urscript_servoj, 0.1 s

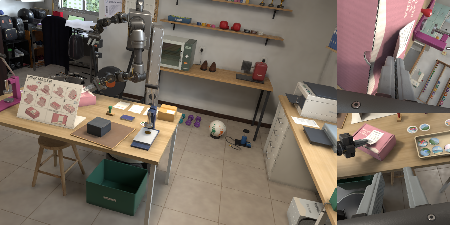R joints 69 72 -87 122 -30 8 64, 462 -242 382, 28 76 -59, 95 -32 3, 29. L joints -8 5 -48 88 59 -17 -75, 439 159 98, 88 21 -43, 39 22 90, 1. Torso joints 927. Base. Camera 151 2259 914, -18 -89 -42, -98 14 13
servoj([1.2122, 1.2545, -1.5105, 2.1288, -0.5232, 0.1438, 1.1138]) # right
rq_move(187) # right
servoj([-0.1464, 0.0798, -0.8328, 1.5334, 1.0227, -0.3027, -1.3010]) # left
rq_move(252) # left
set_torso([0.927])
set_base([0.000, 0.000, 0.0000])

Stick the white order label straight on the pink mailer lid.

servoj([-0.1462, 0.0789, -0.8341, 1.5286, 1.0237, -0.2964, -1.3004]) # left
rq_move(229) # left
